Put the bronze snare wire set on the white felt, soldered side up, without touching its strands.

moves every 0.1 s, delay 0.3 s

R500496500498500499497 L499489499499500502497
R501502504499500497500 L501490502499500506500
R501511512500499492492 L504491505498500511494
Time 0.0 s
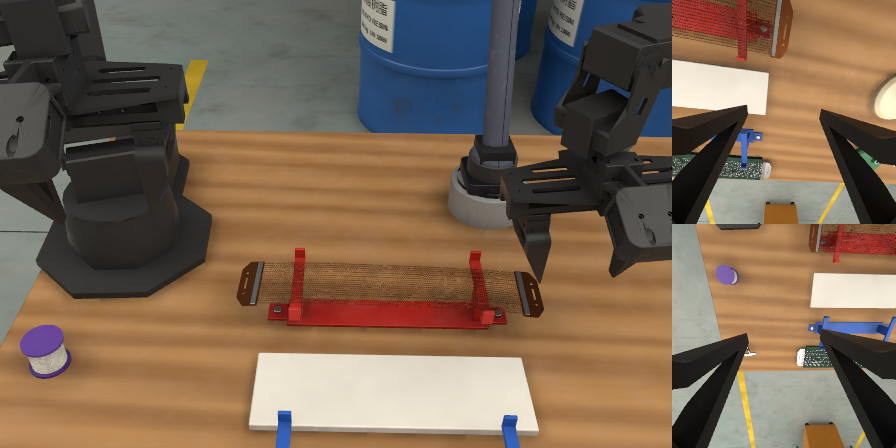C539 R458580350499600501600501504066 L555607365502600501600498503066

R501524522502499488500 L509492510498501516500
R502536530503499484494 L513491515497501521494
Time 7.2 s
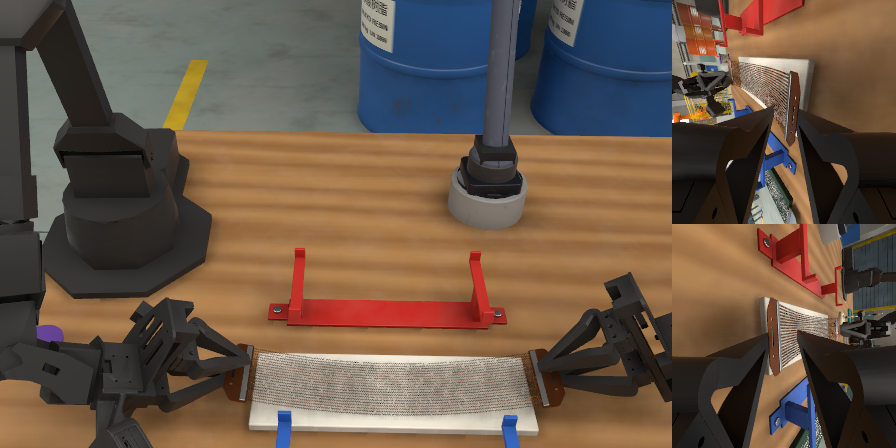C539 R479634361574554540559420500033 L552632356416554498554584499028

R488493496498500500508 L511485499498501502509
R483484495498501500500 L518478499
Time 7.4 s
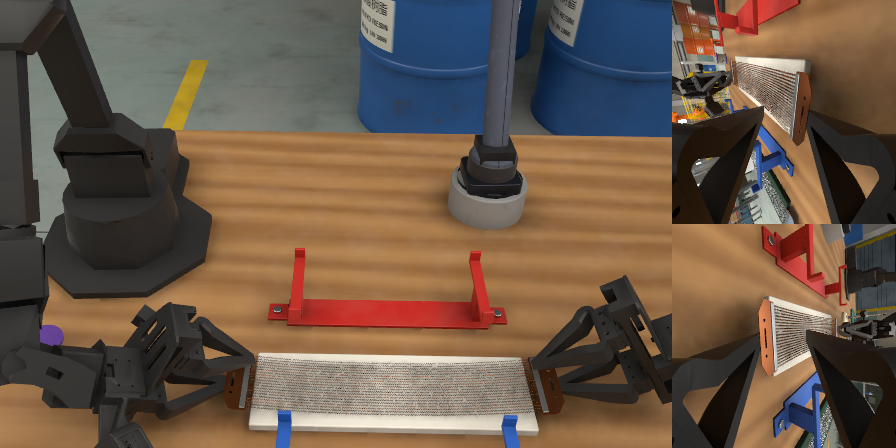C539 R479636361573555540560420500046 L552633356416554498554584499045

R480474494498501500512 L521466497498500504512
R482461494497501500500 L518452496
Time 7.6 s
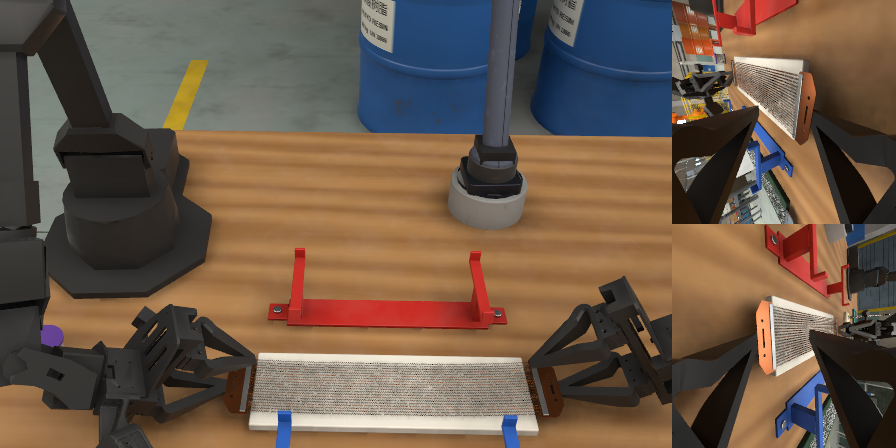C539 R478636361573556540561421500050 L552633356416555498555584499050

R484452495 L513443497
R488452496 L507438498497500504500
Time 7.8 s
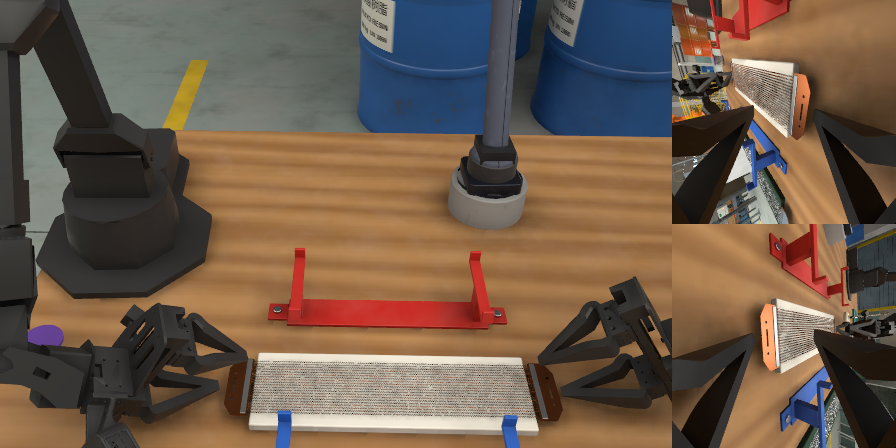C539 R475635361573555540561421499058 L556633356417555499555583499059

R492458496496500500500 L503441498495501504500
R495471496 L500454497
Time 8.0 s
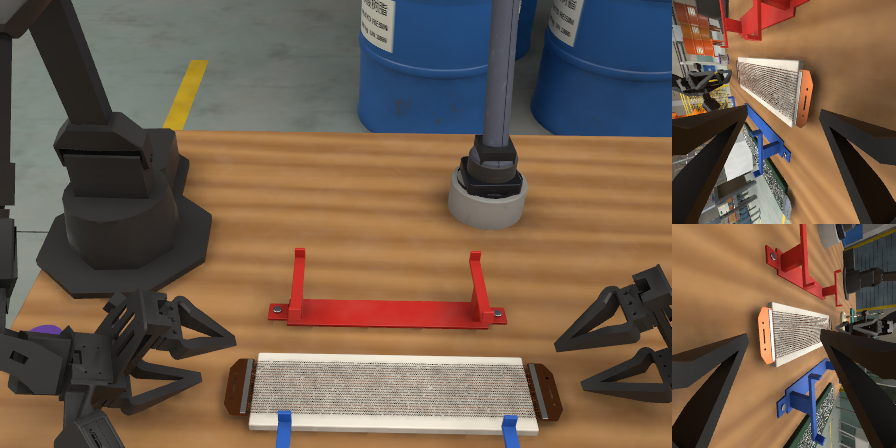C539 R472629361573556540561421498066 L559628355416554498554584500066

R498481496
L498475495
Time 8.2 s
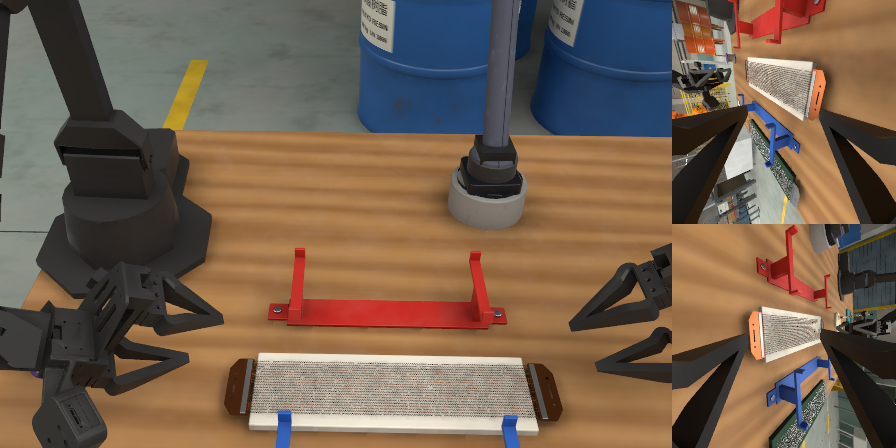C539 R470622361573556540561421498066 L560620356416554498554584501066

hold
hold
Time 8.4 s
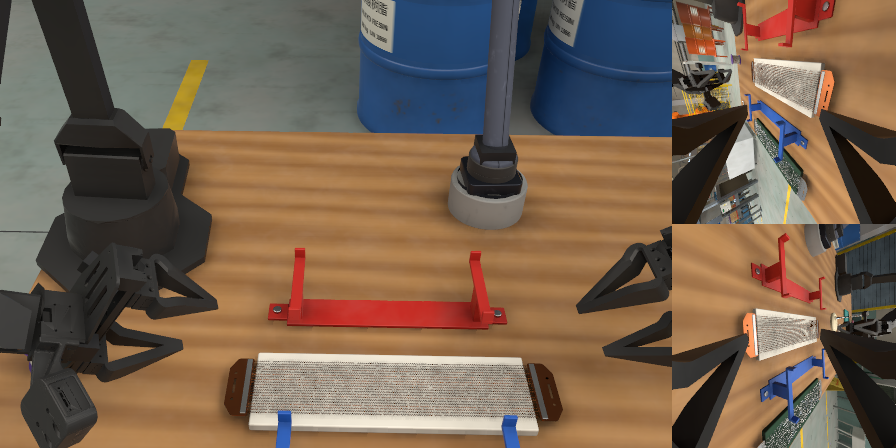C539 R470618361573556539561421499066 L560615356416554498554584499066

hold
hold
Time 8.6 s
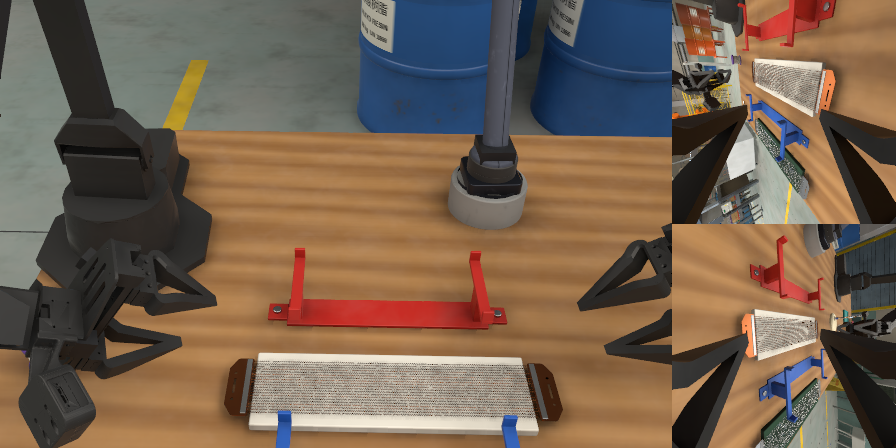C539 R470618361573556540561421499066 L561615356416554498554584499066

hold
hold
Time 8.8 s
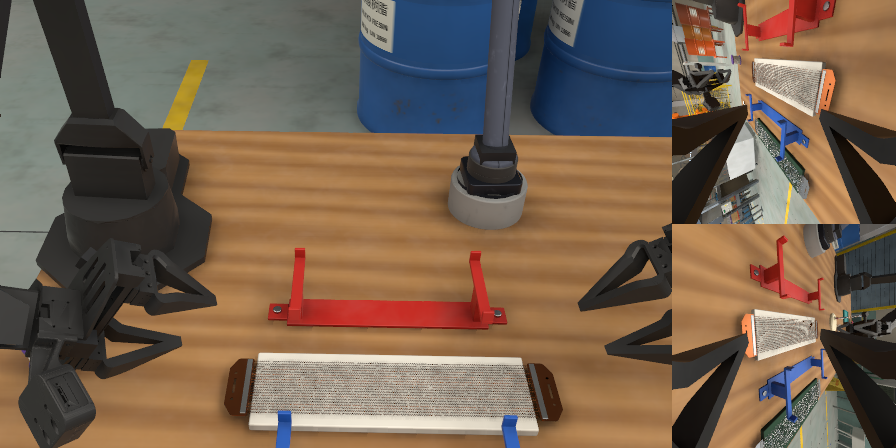C539 R470618361573556540561421499066 L561615356416554498554584499066

hold
hold
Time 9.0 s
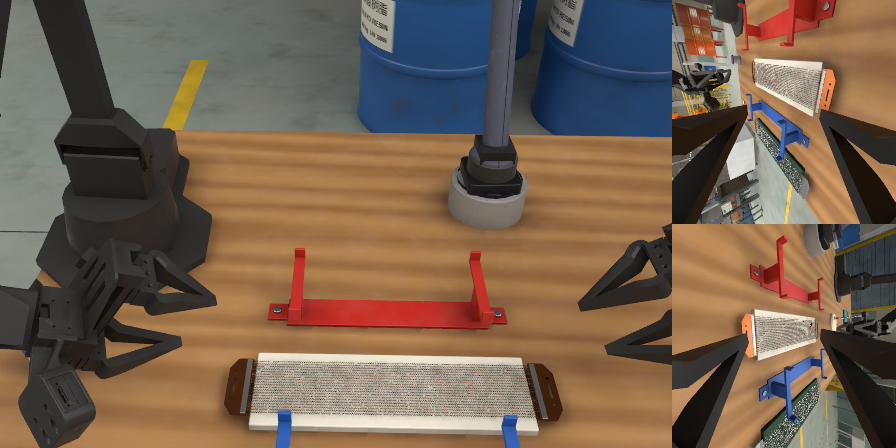C539 R470618361573556540561421499066 L561615356416554498554584499066

hold
hold
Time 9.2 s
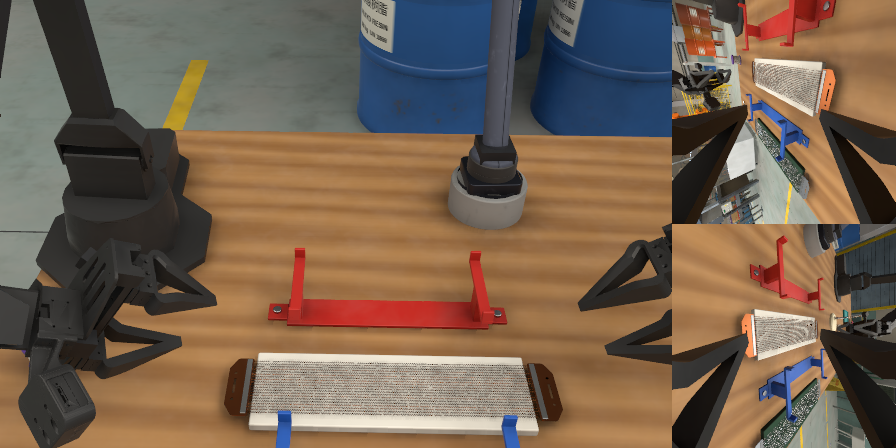C539 R470618361573556540561421499066 L561615356416554498554584499066

hold
hold
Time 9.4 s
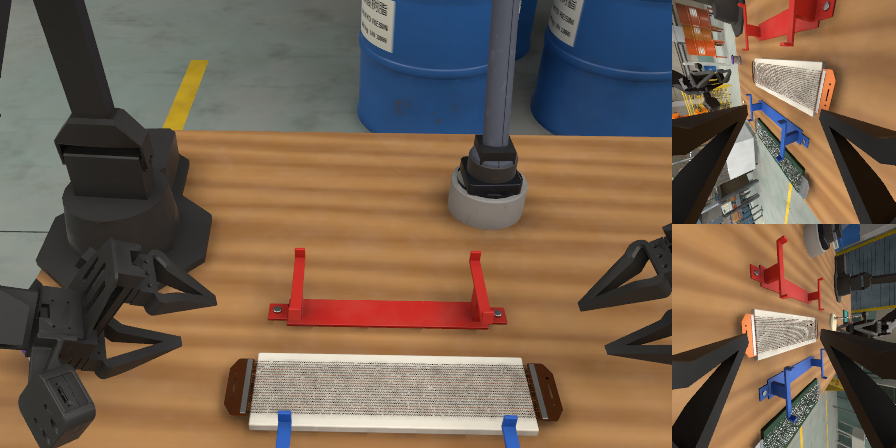C539 R470618361573556540561421499066 L561615356416554498554584499066

done
